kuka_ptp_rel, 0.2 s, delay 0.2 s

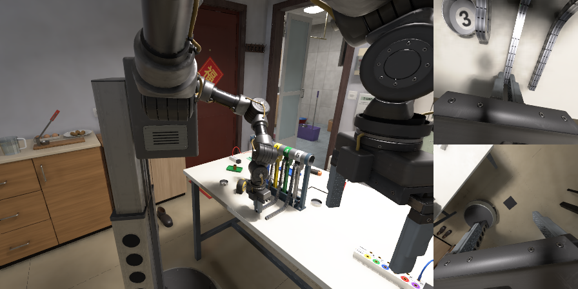R joints -4 128 -7 121 -60 26 127, 344 -532 419, 0 0 -100, 0 -100 0, 110. L joints 73 -2 -127 89 -56 -21 30, 407 47 13, 9 4 -100, 47 -88 0, 10. Torso joints 841. Base. Camera 115 -745 623, 12 94 -33, 99 -12 0

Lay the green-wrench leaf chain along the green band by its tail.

R: PTP_REL {A1 0.16, A2 -0.04, A3 -0.12, A4 0.06, A5 -0.03, A6 -0.03, A7 -0.04}
L: PTP_REL {A1 2.66, A2 1.04, A3 1.77, A4 3.71, A5 -2.32, A6 1.03, A7 2.07}
L: GRIP(0.1)
